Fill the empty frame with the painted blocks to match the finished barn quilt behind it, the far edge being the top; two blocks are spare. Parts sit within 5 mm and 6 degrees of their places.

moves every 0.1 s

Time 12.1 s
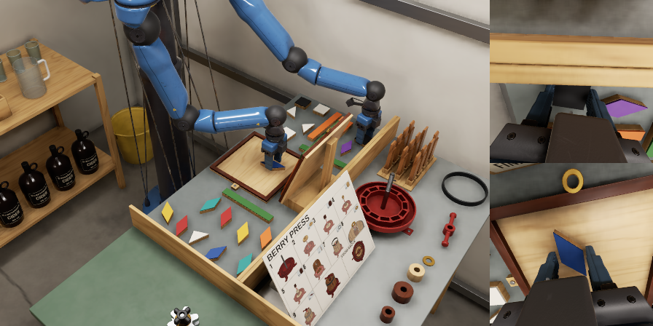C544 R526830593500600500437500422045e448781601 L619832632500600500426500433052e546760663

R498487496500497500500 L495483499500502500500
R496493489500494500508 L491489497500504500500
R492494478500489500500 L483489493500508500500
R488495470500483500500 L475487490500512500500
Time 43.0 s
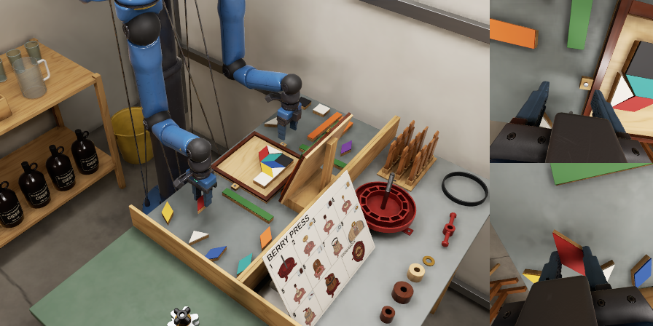C544 R464821538500600499578500437036e421785602 L542824631500600500437499422069e489785687

R537500538 L532500541
R538501538 L532500541
R538501539 L533500542
R538500539 L534500542501499500500
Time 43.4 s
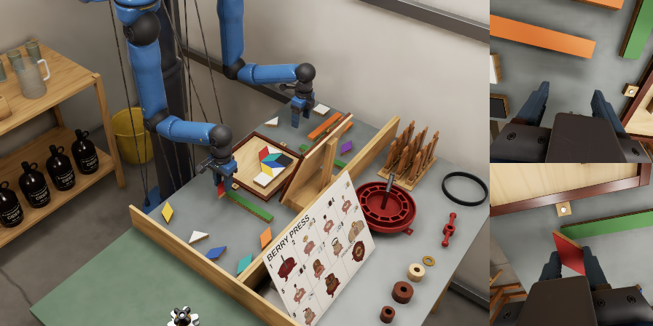C544 R483821557500600499578500437036e421785603 L558824652500600500438499422069e489785688

R538500539 L534500541
R538500538 L534499541
R538500538 L534500542
R538501538 L533501541500499499500
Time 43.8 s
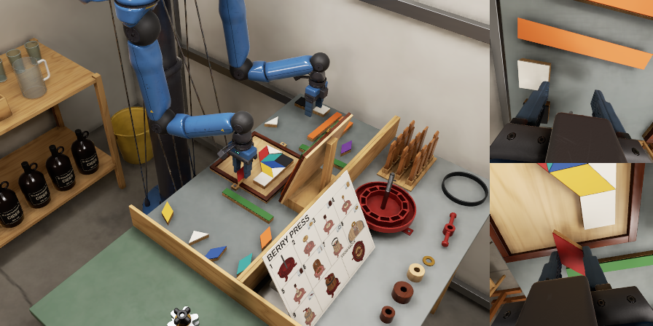C544 R500821574500600499578500437036e427785602 L572824670499600500438499421069e496785686

R537503537 L532502539
R528504528 L524503530
R517504517 L515503518
R507502507 L507501508
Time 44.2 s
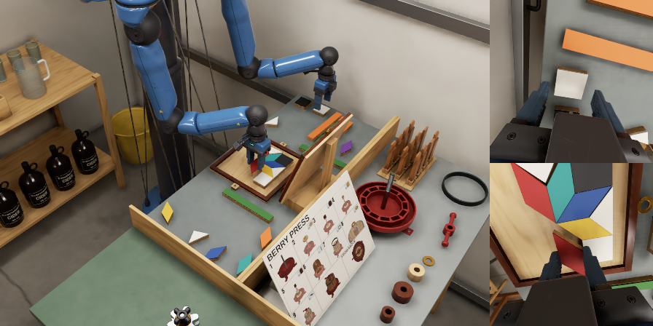C544 R510823585500600500578500437036e434784601 L582826681500600499439499421069e503784687

hold
R499500500
hold
R500501500
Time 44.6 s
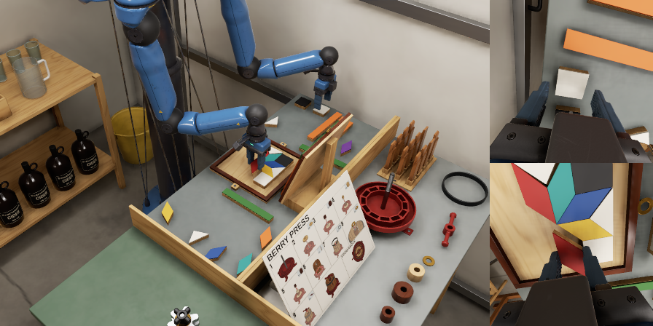C544 R510823585500600500578500437036e434784601 L581825681500600500439500421069e504784687

R500504500 L500504500
R500508499 L499508500
R500511499 L499509500
R500512500 L499509500
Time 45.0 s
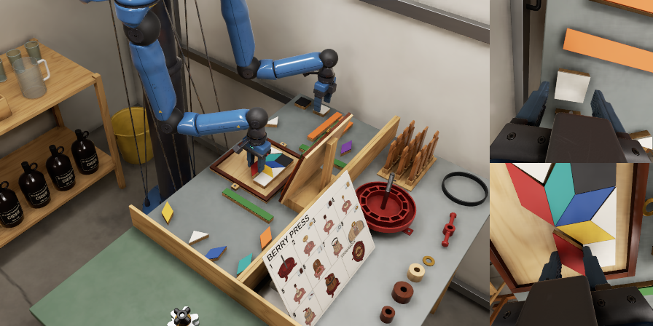C544 R510827585500600500578500437036e434784601 L581829681500600500439500421069e503784687

R501509500 L499510500
R502506500 L499510500
L500506500
L500502500
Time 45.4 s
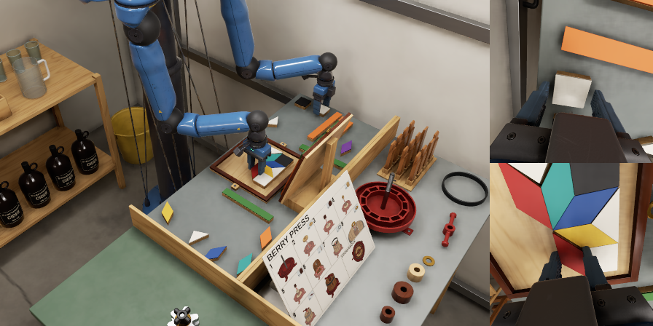C544 R511829585500600500578500437036e433784601 L581832681500600500439500421069e502784687

hold
R500500500500499500510 L500499500501500500460
R500500500500499500509 L500499500501500500460
L500500500500500500460
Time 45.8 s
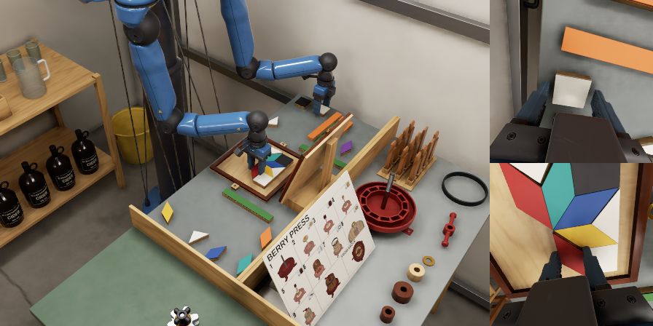C544 R511829585500600500578500438043e433784601 L581832681500600501439500421069e502784687

hold
hold
L500500500500500500460
L500500500500500500490
L500499500500500500490
